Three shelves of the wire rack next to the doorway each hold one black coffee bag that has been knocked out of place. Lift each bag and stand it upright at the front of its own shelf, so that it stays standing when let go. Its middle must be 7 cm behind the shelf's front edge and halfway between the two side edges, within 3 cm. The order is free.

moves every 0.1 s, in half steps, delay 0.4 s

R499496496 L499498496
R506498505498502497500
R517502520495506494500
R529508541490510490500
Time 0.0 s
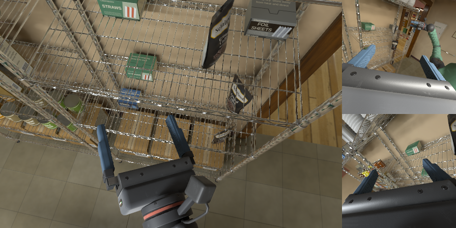C566 R487584283466507594588538529110e599645178 L328585226586507550551498414110e245692154

R543512560487516485500e496462522
R553520577484522482500e495454531
R556528585484526482500e490446537
R554534585485530483500e489446543
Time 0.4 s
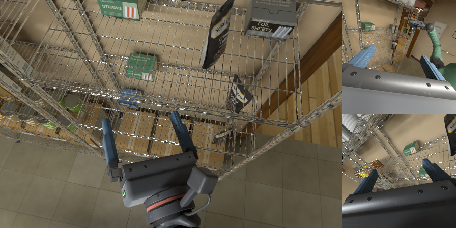C566 R490586288471512595591535524110e599642179 L328585226586507550551498414110e245692154

R551536581487532482500e486448552
R549540578488534484500e485452558
R544544574489534485500e480458568
R543548573489536485500e479464577
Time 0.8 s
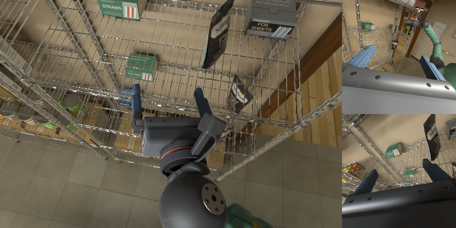C566 R503592307491527596597524502110e597632184 L329585226586507550551498414110e245692154

R540550572491536487500e476470584
R536548567492534489500e475478585
R533544560492532489500e475488585
R528536546493526490500e477502578
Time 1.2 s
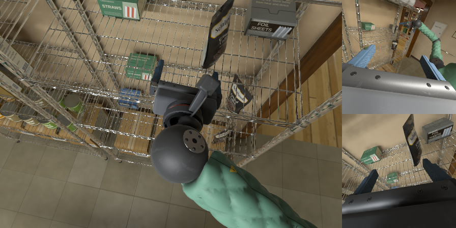C566 R513602325518535592596512476110e594623196 L328585226586507550551498414110e245692154

R519524530495518494500e483506559
R512512516498512497500
hold
hold
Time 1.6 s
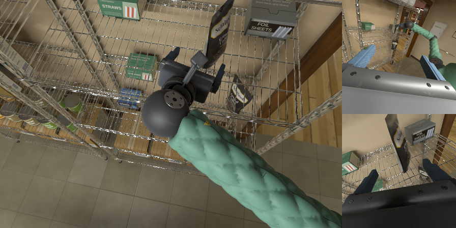C566 R520613339541538583589502455110e590619211 L328585226586507550551498414110e245692154

R498494494500500500500
hold
R504500505
R509502516
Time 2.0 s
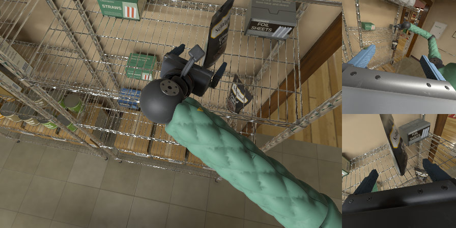C566 R522615341546539580587500450110e589619214 L328585226586507550551498414110e245692153

R514506527
R523508538
R527508544500500500500
R528508546500500500490
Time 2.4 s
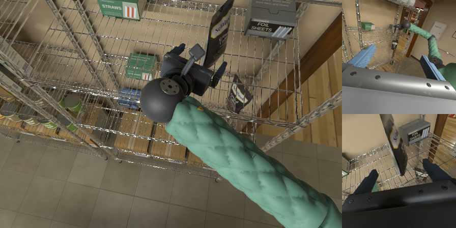C566 R523615343546539580586500450110e589620215 L328585226586507550551498414110e245692154

R527506544
R526504543500500500472e492518533
R523502535e492520533
R517502527e494518526
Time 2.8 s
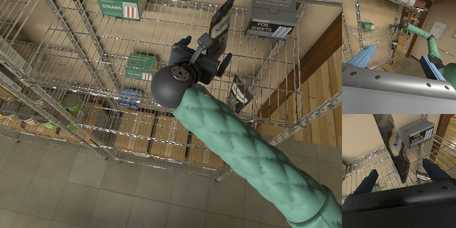C566 R529618354546539580586500450110e588620218 L329585226586507550551498414110e245692154

R511498515
hold
hold
R498496494500498500460
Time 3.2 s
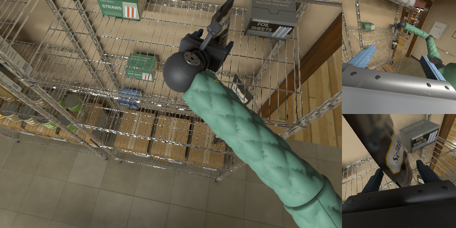C566 R534620363546540579586500450082e587623222 L328585226586507550551498414110e245692153

R499496496500498500460
R500496497500500500460
R500496497500502500463
hold
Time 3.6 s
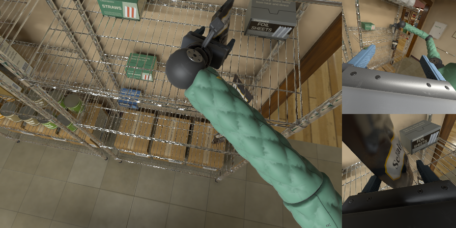C566 R534620363546539580587500450082e587623222 L328585226586507550551498414110e245692153

hold
hold
R499498496
hold
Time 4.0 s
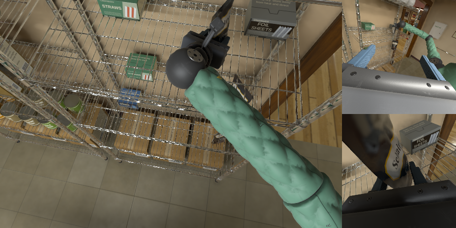C566 R534620363546540579586500450046e587623222 L328585226586507550551498414110e245692154

hold
R498496497500498500490
hold
R499496496
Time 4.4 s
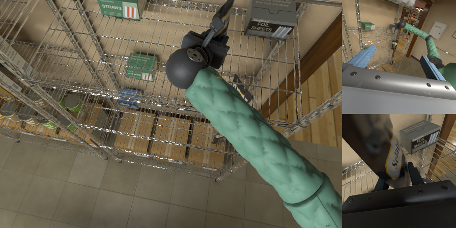C566 R534620363546539579586500450042e587623222 L328585226586507550551498414110e245692154

hold
hold
hold
R499486496500500500490
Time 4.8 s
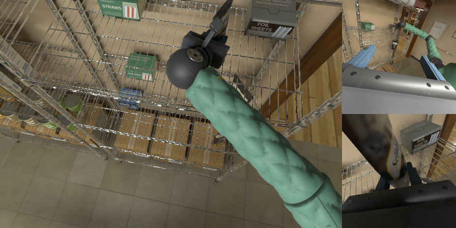C566 R534620363546539580587500450036e587623222 L328585226586507550551498414110e245692154

R499476496500500500490
R501462494503500500490
R500454493
R498456494500500500493
R499468496
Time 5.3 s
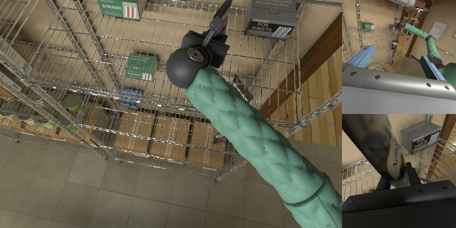C566 R534618364546540580587500450034e587623223 L328585226586507550551498414110e245692153

R499480496502500499504
hold
hold
hold
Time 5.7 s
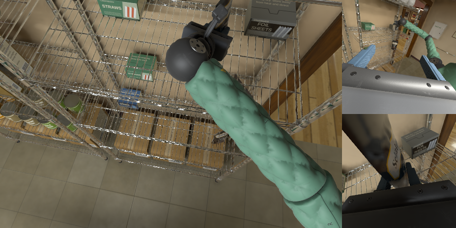C566 R534610363546540580587500450034e586623225 L328585226586507550551498414110e245692153

hold
R499494496
hold
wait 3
R500494493
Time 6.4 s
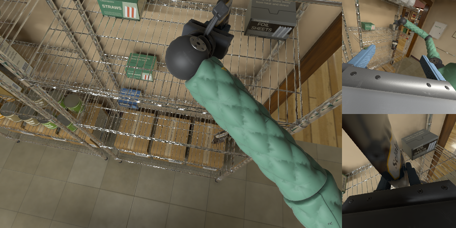C566 R534610363546539580587500450034e586623224 L328585226586507550551498414110e245692153

R499490491
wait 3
R486494488
R469494478e491518529
R448496469
